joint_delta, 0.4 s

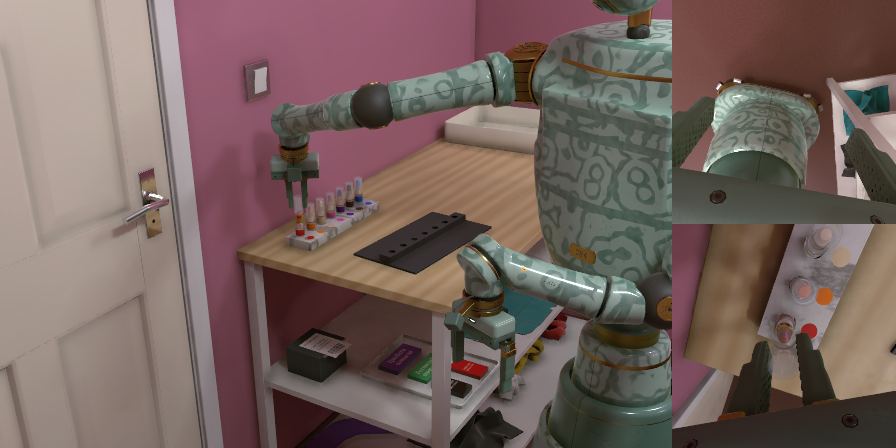R joints 86 27 108 60 -72 -80 60, 336 -703 112, -8 -11 -99, -83 56 1, 21. L joints 26 -5 -44 88 62 -135 97, 385 -5 17, 0 0 -100, 0 -100 0, 110. Torso joints 374. Base. Camera 1239 897 801, -49 -78 -38, -84 55 -4

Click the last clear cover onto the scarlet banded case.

R485503508489505508502479 B500500500
